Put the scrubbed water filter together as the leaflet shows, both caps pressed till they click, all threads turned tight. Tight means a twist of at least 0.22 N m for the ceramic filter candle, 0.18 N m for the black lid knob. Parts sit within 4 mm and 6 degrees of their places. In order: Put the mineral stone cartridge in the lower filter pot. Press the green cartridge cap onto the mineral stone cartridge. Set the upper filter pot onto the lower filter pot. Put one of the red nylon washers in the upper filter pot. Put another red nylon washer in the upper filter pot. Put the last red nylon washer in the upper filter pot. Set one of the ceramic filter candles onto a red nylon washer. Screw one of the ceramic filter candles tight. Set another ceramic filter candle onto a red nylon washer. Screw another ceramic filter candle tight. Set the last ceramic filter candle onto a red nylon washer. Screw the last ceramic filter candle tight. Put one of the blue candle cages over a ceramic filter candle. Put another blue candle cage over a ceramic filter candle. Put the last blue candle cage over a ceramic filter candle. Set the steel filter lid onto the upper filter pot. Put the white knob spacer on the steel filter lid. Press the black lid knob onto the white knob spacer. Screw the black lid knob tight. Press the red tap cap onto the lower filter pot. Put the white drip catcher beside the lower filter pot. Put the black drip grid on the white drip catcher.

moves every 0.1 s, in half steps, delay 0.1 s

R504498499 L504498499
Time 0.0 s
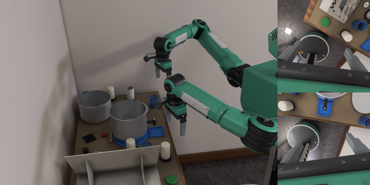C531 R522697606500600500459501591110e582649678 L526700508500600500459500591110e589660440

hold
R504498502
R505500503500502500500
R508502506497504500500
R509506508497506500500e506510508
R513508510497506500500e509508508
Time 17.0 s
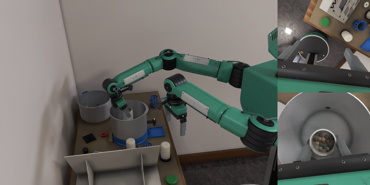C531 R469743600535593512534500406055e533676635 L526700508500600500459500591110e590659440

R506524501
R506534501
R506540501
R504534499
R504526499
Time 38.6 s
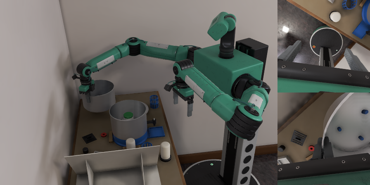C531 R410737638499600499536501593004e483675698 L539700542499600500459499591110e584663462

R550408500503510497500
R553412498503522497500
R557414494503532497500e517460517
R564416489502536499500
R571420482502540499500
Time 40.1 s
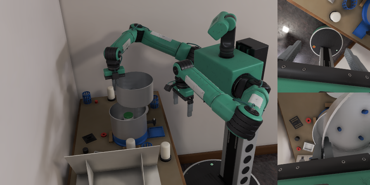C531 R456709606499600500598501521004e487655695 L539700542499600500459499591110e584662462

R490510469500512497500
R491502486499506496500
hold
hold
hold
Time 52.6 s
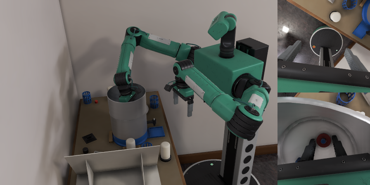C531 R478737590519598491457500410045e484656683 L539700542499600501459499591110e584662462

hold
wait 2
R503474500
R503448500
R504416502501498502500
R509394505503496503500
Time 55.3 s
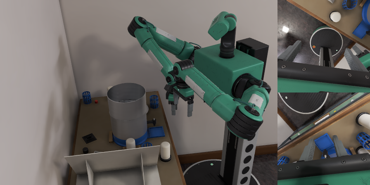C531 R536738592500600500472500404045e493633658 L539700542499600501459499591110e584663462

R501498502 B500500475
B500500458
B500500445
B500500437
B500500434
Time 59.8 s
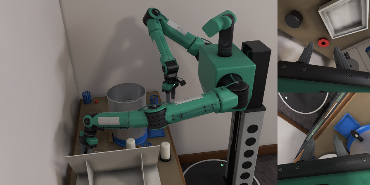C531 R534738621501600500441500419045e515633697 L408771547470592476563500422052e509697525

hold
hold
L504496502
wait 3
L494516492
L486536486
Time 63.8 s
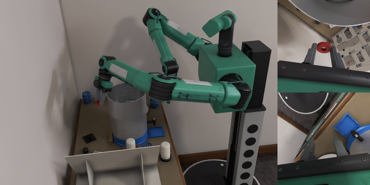C531 R534738621501600500441500419045e515633697 L438700580468592478559501419035e516654521

L585474583
L580516584
L562564571499502498500
L541592549e482532522
L523588525502502499500e485534510
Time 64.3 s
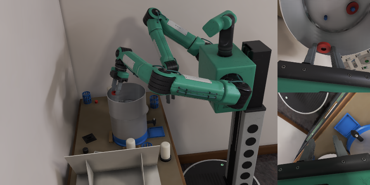C531 R534738621500600500441500419045e515633697 L455706598469592478557500418035e515652526

L510564509
L506532501
hold
L503498500
hold
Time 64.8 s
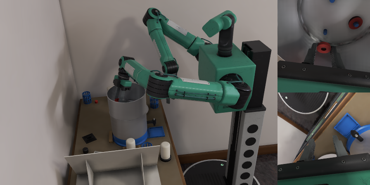C531 R534738621500600500441500419045e515633697 L456717600469593479557500418035e513657528

hold
hold
L503498497
hold
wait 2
L502514499
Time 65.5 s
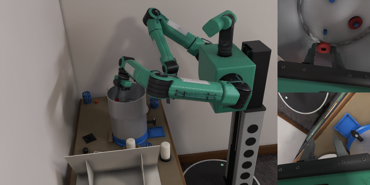C531 R534738621501600500441500419045e515633697 L456718600469593479557500418035e513657527

L502532499
L502550499
L502554499
L502550499
L504538499
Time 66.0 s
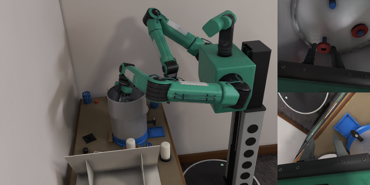C531 R534738621501600500441500419045e515633697 L456730600469593479557500418035e511664527

L504530499
L503526500
L503514500
hold
L502500499
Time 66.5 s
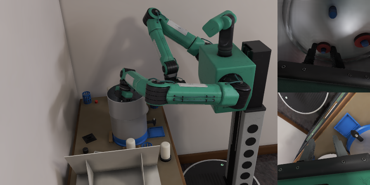C531 R534738621500600500441500419045e515633697 L456735600469593479557500418035e510667528

hold
L502500499500500500510
hold
hold
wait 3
L502478499
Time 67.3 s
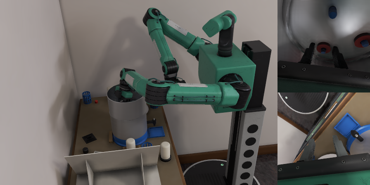C531 R534738621501600500441500419045e515633697 L456735600469593479557500418045e510667528

L503452497
L505418493502500499500
L508394488505498496507
L511382473505498493500
L511386454504498492500e527450464
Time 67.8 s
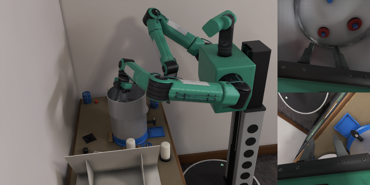C531 R534738621501600500441500419045e515633697 L457714597471594481557501418052e514657524

L508402428505498491500
L506422407508496491500
L502456389508496491500
L495490382507498489500
L492530390507498489500
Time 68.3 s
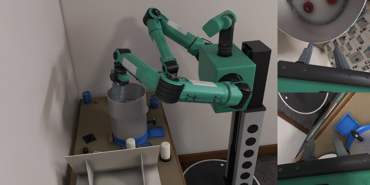C531 R534738621500600500441500419045e515633697 L458698572480597487559501419052e523653504

L489566408507496489500
L488596435507496489500
L488612458507498489500
L488620476506498492500e491556489
L489622483506498492500e489556496
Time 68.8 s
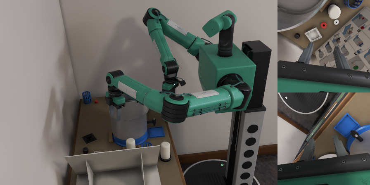C531 R534738621501600500441500419045e515633697 L454723555490599493561500421052e525667493

L490622491506498492500
L489622493505498493500
L488620495
L488612495
L492588496
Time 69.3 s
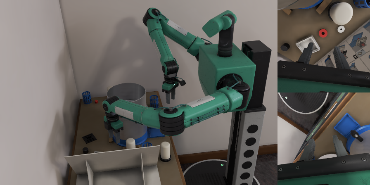C531 R534738621501600500441500419045e515633697 L450756553495600496562500422052e522684494

L495558497501500502500
L500528500
hold
hold
hold
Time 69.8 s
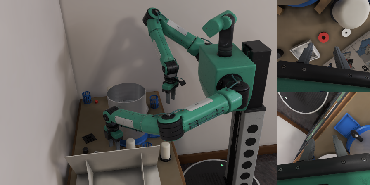C531 R534738621501600500441500419045e515633697 L449764552495600497562501422052e521688495

hold
hold
L501496502
L500496503
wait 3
R503496500 L503496500
R503488500e498492501 L503486500e497488505
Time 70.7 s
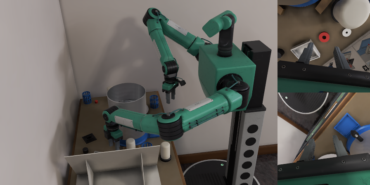C531 R534738621501600500441500419045e515633697 L449764552495600497562501422052e521688495

R501476502e498480501 L503474500e495476507
R501464502e497468503 L501462502e495466507
R503454500e498462504 L503454500e497462505
R503444500e502458506 L503444500e498456504
R501450502e501458504 L503448500e497458505
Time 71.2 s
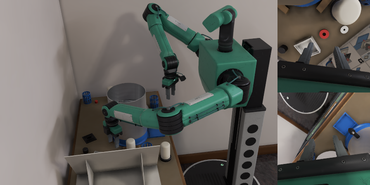C531 R534728621501600500441500419045e516624698 L449754552495600497562501422052e521678495

R501454502e500460503 L501452502e497458505
R503460500e497464500 L501460502e495462507
R501458502e498464501 L501458502e497464505
R501460502e496464501 L503460500e497464505
R503456500e498460501 L503454500e497460505
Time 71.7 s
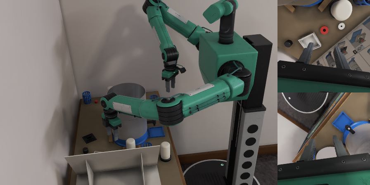C531 R534716621500600500441500419045e516612698 L449742552495600497562501422052e521667495

R503458500e498462501 L503456500e497462505
R503458500e498464501 L503456500e497464505
R503460503e497464503 L503460500e497464505
R501458502e497462503 L501456502e495460507
R503458500e498462501 L503456503e495460507
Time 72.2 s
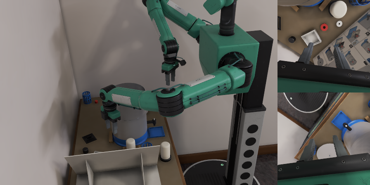C531 R534705621501600500441500419045e516601698 L449731552495600497562501422052e521656495

R503460500e497464500 L503460503e497464505
R504460502e497464503 L503460500e497464505
R503460500e496464501 L503460500e497464505
R503468500e495466497 L503466500e495468507
R501480502e493476495 L503478500e495478507
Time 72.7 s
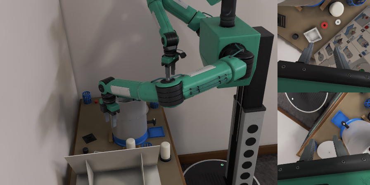C531 R534696621501600500441500419045e516593698 L449722553495600497562501422052e521647495

hold
hold
hold
hold
hold
L504518502
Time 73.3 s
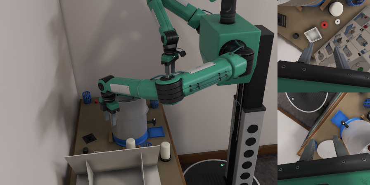C531 R534694621501600500441500419045e515589697 L449720552495600497562501422052e521644495

L504544502502500499500
L503578500500498497500
L501604502502498496500
L504620502
L504622502503500497500
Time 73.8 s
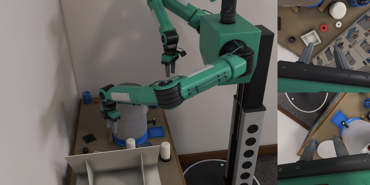C531 R534694621501600500441500419045e515589697 L449739552497600498563500422052e519656499

L504618502503498497500
L504612502
L504588502502500499500
L504558502
L503526500
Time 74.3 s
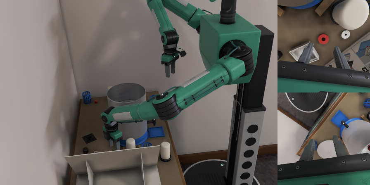C531 R534694621501600500441500419045e515589697 L449768553500600499563500423052e519672507

hold
hold
hold
L501498502
L500512500
L500534500
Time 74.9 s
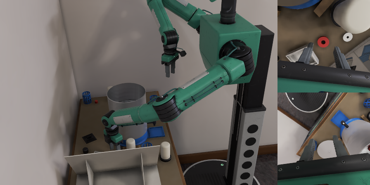C531 R534694621501600500441500419045e515589697 L449770553500600500563500422052e519673507

L502548499
L502550499
L501536502
hold
L501500502
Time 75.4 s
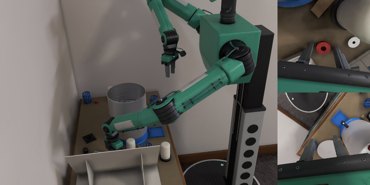C531 R534694621501600500441500419045e515589697 L449781552500600500563500423052e519680512

hold
L503498500500500500460
L503498500500500500460
L503498500500500500460
L503498500500500500490
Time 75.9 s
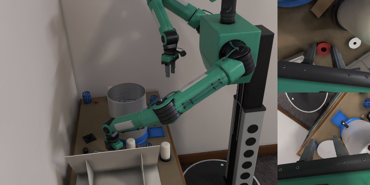C531 R534694621501600500441500419045e515589697 L449781552500600500563500422035e519680512

L503498500500500500490
L503498500500498500490
hold
hold
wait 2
L503476500
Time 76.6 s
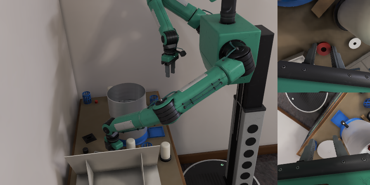C531 R534694621501600500441500419045e515589697 L449781552500600500564500423035e519680512

L503450500e493466485
L501418502500496500500
L505394503500492500500
L508376506500490500500
L509372508500490500500
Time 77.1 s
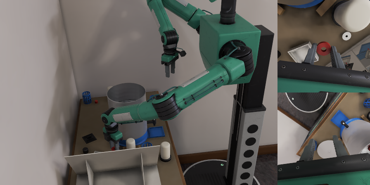C531 R534694621501600500441500419045e515589697 L449760553499600499567500426035e519666503

L509372511502488499500
L510374512500488497500
L513374515499488498500
L515372518500488500500
L518374524500488500500e499438496
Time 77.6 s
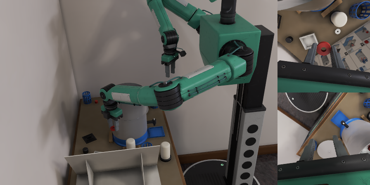C531 R534694621501600500441500419045e515589697 L452726557499600500575501434035e520649496

L518376532500486497500e498436504
L521386545499486498500
L529400559500488500500
L534428581500488500500
L540464599500488500500
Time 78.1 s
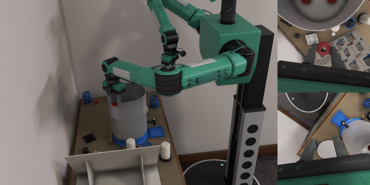C531 R534694621501600500441500419045e515589697 L458699570499600500582501443035e519634499

L544498612500488500500
L543518615502488499500
L542534613502490499500
L541544609500490500500e470516577
L540556599500490500500
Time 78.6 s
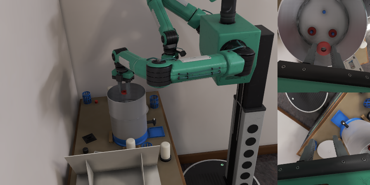C531 R534694621501600500441500419045e515589697 L469705600500600499588500452035e511636518

L535562586501490502500
L523558556
L515548527502496499500
L506526508
hold
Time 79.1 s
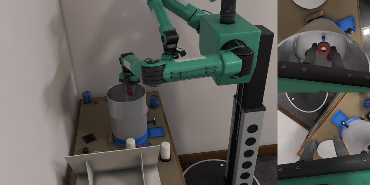C531 R534694621501600500441500419045e515589697 L474719613500600500590500457035e507643529

hold
hold
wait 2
L503500497
hold
hold
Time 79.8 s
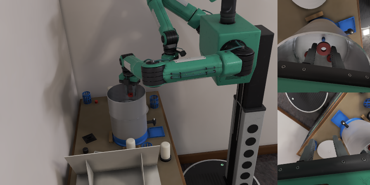C531 R534694621501600500441500419045e515589697 L474719613500600500590500457035e507643528

hold
L502514499
L503532500
L501550502
L501558502
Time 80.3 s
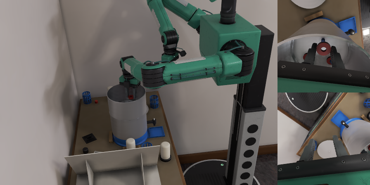C531 R534694621501600500441500419045e515589697 L474723613500600500590500457035e507645529

L503550500
L504538502
L503530500
L504528499
L503516500501500502500
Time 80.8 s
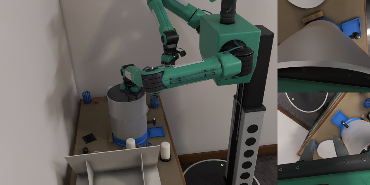C531 R534694621501600500441500419045e515589697 L474736613500600500590500457035e507653531

L503504500
hold
hold
L503502500500500500510
hold
L503502500
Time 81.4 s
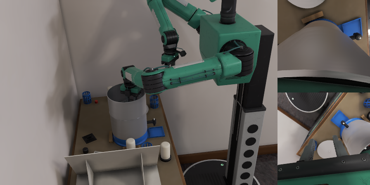C531 R534694621501600500441500419045e515589697 L474736613500600500590500457038e507653531

hold
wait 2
L503478500
L502456499
L499440493
L499436483502500499523
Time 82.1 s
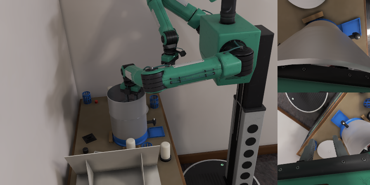C531 R534694621501600500441500419045e515589697 L474732613499600500590500457045e507651530

L491422461503498497500
L483414439503498497500
L478410420504498499500
L476414408506498498500
L475422401507498496500e533462424
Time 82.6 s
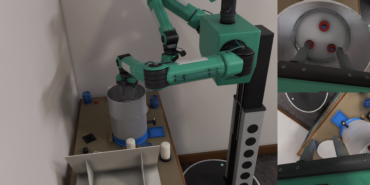C531 R534694621501600500441500419045e515589697 L470710599501600503591501459068e512639513

L476434395505498496500e535474427
L478458389505496496500e538492427
L481492386506496498500e541508427
L491536396506496498500
L502572412506498498500
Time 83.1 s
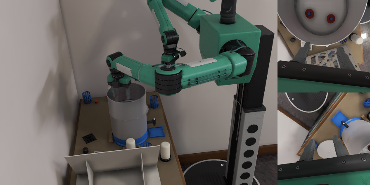C531 R534694621501600500441500419045e515589697 L463699570503599510592501461068e523637492

L514602436507498496500
L520614455507498496500
L522622474506498498500
L523622486504496499500
L522622498504496499500
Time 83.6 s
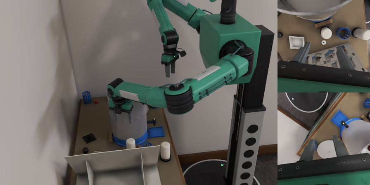C531 R534694621501600500441500419045e515589697 L466725556506599516593500463068e529650485

L518616506504498499500e497558515
L513590510504498499500e494544518
L509560511
L505530506
hold
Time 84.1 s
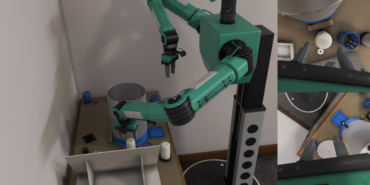C531 R534694621501600500441500419045e515589697 L470753557507598519594500465068e529664487

hold
hold
hold
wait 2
L501496504
hold
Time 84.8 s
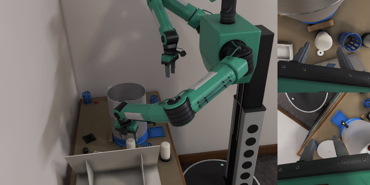C531 R534694621501600500441500419045e515589697 L470754557507598519594500465068e529664487

hold
hold
L504522505
L506544508
L507552512
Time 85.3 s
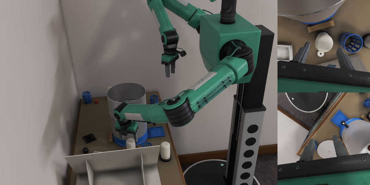C531 R534694621500600500441500419045e515589697 L470758558507598519594500465068e529667489

L505544509
L505526506
hold
L501498502
L501498502500500500460
